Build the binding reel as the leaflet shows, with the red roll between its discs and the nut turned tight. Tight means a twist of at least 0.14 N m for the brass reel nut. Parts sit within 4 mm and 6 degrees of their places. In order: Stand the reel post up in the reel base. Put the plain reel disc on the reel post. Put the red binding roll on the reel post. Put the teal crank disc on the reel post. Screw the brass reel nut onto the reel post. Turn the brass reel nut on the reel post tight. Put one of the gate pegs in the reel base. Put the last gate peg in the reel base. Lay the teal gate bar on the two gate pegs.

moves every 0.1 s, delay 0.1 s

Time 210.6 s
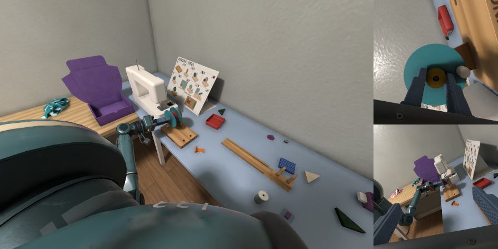C543 R594543268430507571570526566110e602590183 L473604376585512552462582543029e451613278 E532543

L501500501514500512500
L501500501514500512500
L501500500515500512500
L502500500515500512500
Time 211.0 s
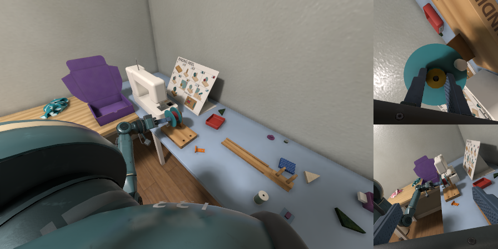C543 R594543268430507571570526566110e602590183 L472604376581517555448562558029e450613276 E532543

L502500500514500512500
L501500500514500512500
L501501500512500510500
L501500501508500507500
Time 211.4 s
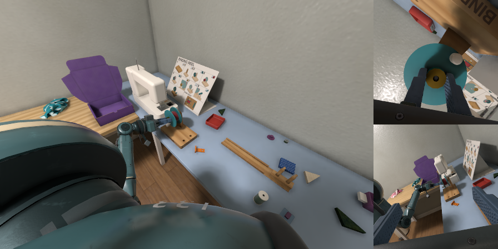C543 R594543268430507571570526566110e602590183 L472604376578520560438539568029e449613274 E532543

L501500501505500504500
L501500500505500504500
L501501500505500504500
L501501500505500504500
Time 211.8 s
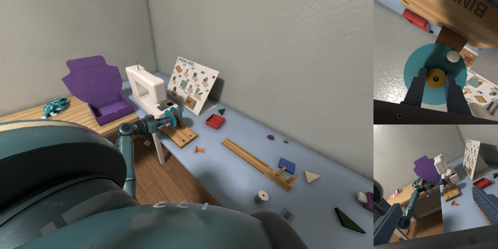C543 R594543268430507571570526566110e602590183 L473604376576521562435528570029e449614272 E532543

L501501501504500504500e504500499
L501500501504500504500
L501501501505500504500
L500500500499500498500
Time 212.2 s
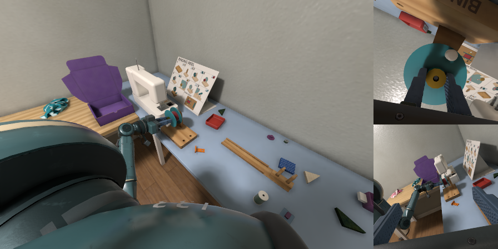C543 R594543268430507571570526566110e602590183 L473604376574521563433519572029e450614272 E532543

hold
hold
hold
hold
L501500500504501504500
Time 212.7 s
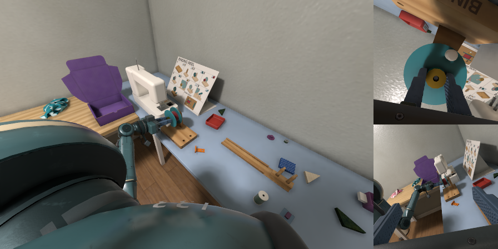C543 R594543268430507571570526566110e602590182 L472604376575521563433522571029e450614271 E532543

L501500501507501507500
L501500501505500506500
hold
L500500501501500501500
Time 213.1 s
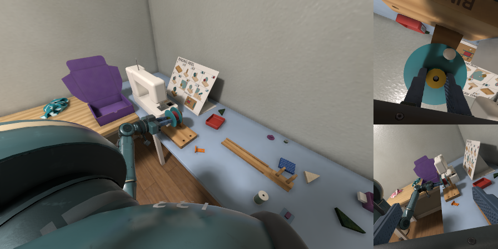C543 R594543268430507571570526566110e602590183 L473604376573522564432513573029e450614271 E532543

hold
L500501501501500501500
L500501500504500503500
L500501500506500505500
hold
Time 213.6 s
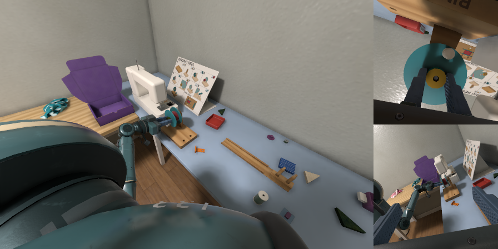C543 R594543268430507571570526566110e602590183 L473604376573522565432510573029e449614271 E532543

hold
L500500501506500506500
L500500501511500510500
L500500501508500507500
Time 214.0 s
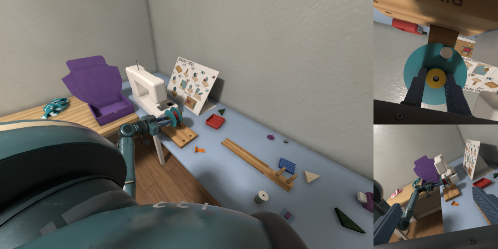C543 R594543268430507571570526566110e602590183 L473604376571522566432499573029e449614270 E532543

hold
L500500501501500501500
hold
L500500501501500501510
L500500501501500500507
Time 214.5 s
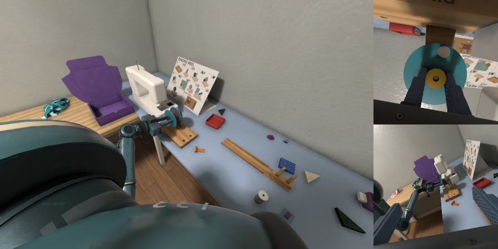C543 R594543268430507571570526566110e602590183 L473604376570522567432493573029e449614269 E532543

hold
hold
hold
hold
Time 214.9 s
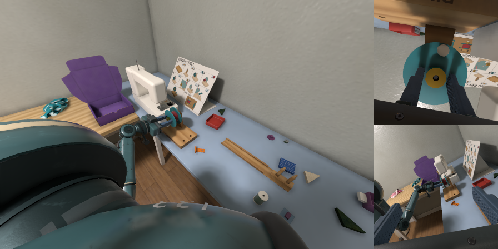C543 R594543268430507571570526566110e602590182 L473604376570521568432492573036e449614269 E532543

L500501499
L500502499
hold
L501500501
L502499501
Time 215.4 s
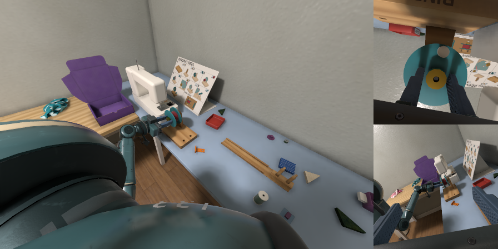C543 R594543268430507571570526566110e602590182 L473604376570521568432492573036e449614269 E532543

L502499501
L501499501
L501499501
hold
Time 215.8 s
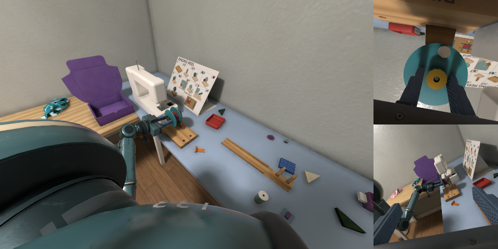C543 R594543268430507571570526566110e602590182 L473604376570521568432492573036e449614269 E532543

L500500500
L499501499
hold
L499501499
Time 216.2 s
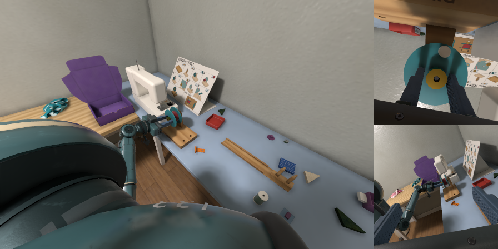C543 R594543268430507571570526566110e602590182 L473604376570521568432492573036e449614269 E532543

L499501499
hold
L499500499
L499500499
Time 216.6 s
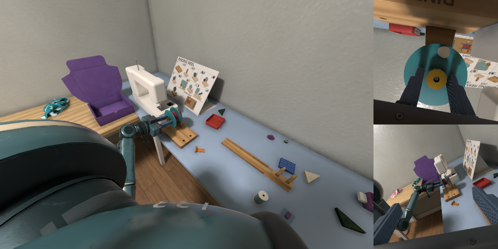C543 R594543268430507571570526566110e602590182 L473604376570521568432492573036e449614269 E532543

hold
hold
L496500497
L493499493
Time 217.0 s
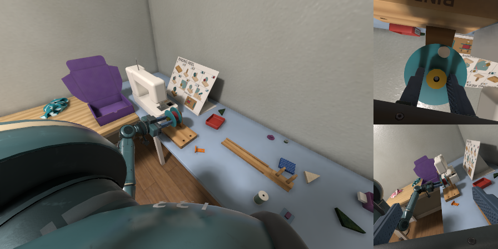C543 R594543268430507571570526566110e602590182 L472604376571521568432492573036e449614268 E532543

L492498488502501502500
L495498482504504504492
L506497477508509507500
L520497474513514511500
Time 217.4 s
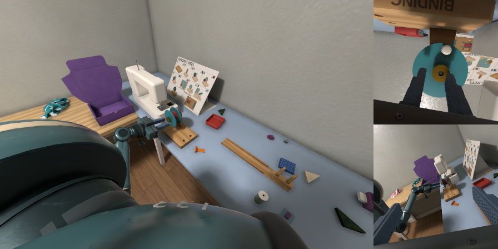C543 R594543268430507571570526566110e602590182 L470604369572522566436486575028e446614264 E532543

L537498473519520515500
L550498473524524518500
L555498473526525518500
L555499473528526517500
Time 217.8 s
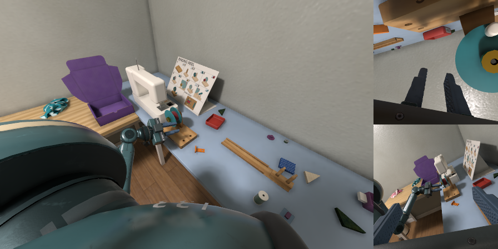C543 R594543268430507571570526566110e602590182 L487602358584524548468450581028e443614261 E532543

L554499473530527516500
L554499474531527515500e500500517
L553499474531527513500
L551499475532527512500
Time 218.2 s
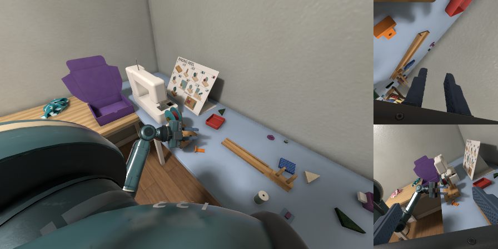C543 R594543268430507571570526566110e602590182 L511602347593529524512417554028e442614265 E532543

L551499475534528510500
L550499475534528509500
L550500475535528508500
L549500476535528507500
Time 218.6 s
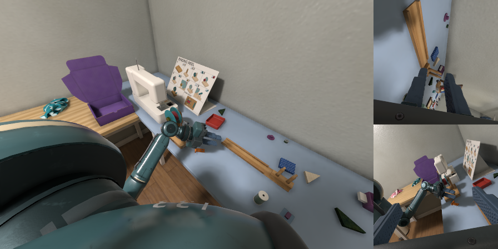C543 R594543268430507571570526566110e602590182 L531602338593536504536407506028e444613277 E532543

L548500477536528507500e523491534
L547500478536529506500
L547500478535530505500
L546500479534529505500
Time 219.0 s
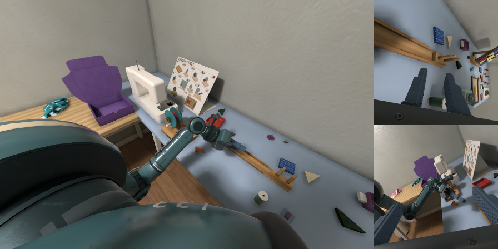C543 R594543268430507571570526566110e602590183 L554602326585550486531429437028e452609292 E532543

L546500479535530504500
L546501479535531504500
L542504482532528503500
L538507484527524503500
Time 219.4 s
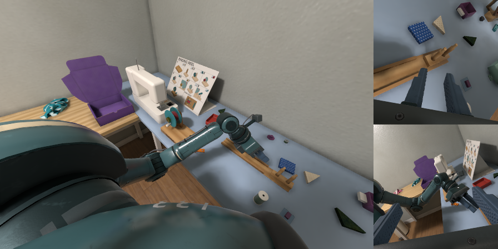C543 R594543268430507571570526566110e602590182 L574602317573565480498473404028e467600305 E532543

L531510487519518502500
L523512491512511501500
L513511495506505500500
L507508498
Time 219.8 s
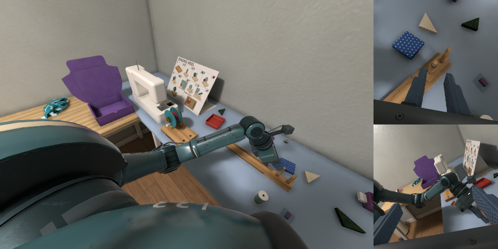C543 R594543268430507571570526566110e602590182 L587607312567572481475498403028e480593309 E532543

L503504500
L501502500
L499500500500500500500
hold
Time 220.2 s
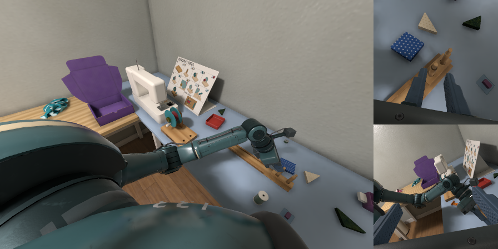C543 R594543268430507571570526566110e602590182 L588608312567572481475498403028e481593308 E532543

L500501500
L503504499
L505507498
L509513496
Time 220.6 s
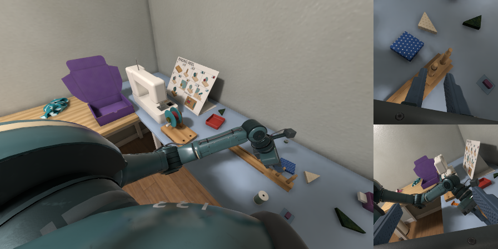C543 R594543268430507571570526566110e602590182 L588609312567572481475498403028e481593308 E532543

L512517496
L513518496
L512517496
L509513497
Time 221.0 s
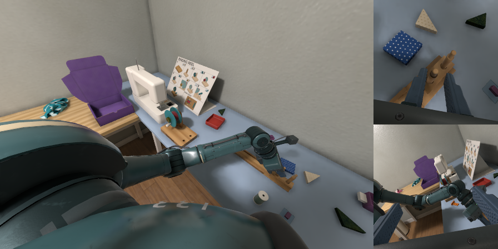C543 R594543268430507571570526566110e602590182 L593617310566572481475498403028e484593305 E532543

L506508498
L503503500
L501501500
hold
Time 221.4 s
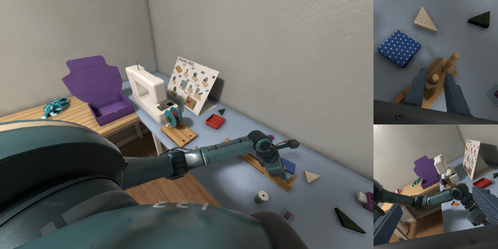C543 R594543268430507571570526566110e602590182 L596620309567572481475498403028e487593304 E532543

L500500500500500500472
hold
hold
hold
hold
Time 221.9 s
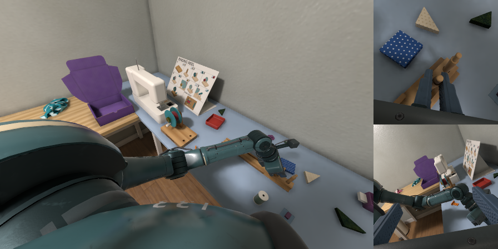C543 R594543268430507571570526566110e602590182 L596620310567572482475499403011e487593304 E532543

hold
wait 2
L499496497
L499492497
L499483497
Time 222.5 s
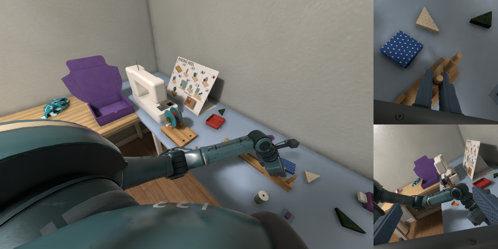C543 R594543268430507571570526566110e602590182 L596619310567572482475499403011e486593304 E532543

L499477498499500500500
L495474501499497500500
L489475508499493500500
L479480515500488500500
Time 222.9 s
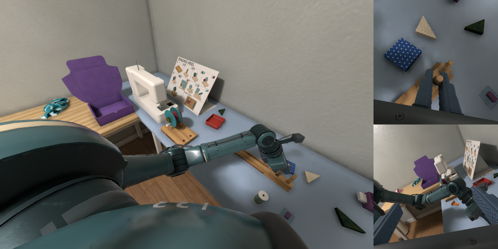C543 R594543268430507571570526566110e602590183 L595611310567572483477499403011e487591306 E532543

L470487521500483501500
L462494527500478501500
L456498531500474500500e466518495
L453500533500472500500
